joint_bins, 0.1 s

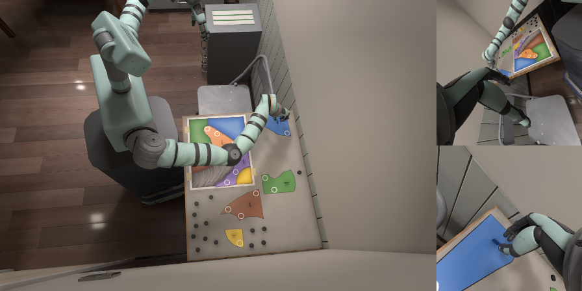R joints 70 30 -51 64 59 -86 82, 674 -148 47, -2 -1 -100, 98 -22 -1, 16, tips 13 25 104, 17 54 106, 4 53 105. L joints 48 78 -7 112 150 -107 8, 401 271 282, 0 0 -100, -27 96 0, 81, tips 13 10 103, 18 -89 104, 3 -90 105. Torso joints 252. Base. Camera 161 -578 1137, 16 33 -93, 94 -32 4

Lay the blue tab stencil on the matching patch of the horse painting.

129 127 128 125 127 131 126 51 128 128 128 128 128 128 128 128 128 128 128 128 128 128 128 128 255 128 128 128 128 128 128 128 128 128 128 128 128 128
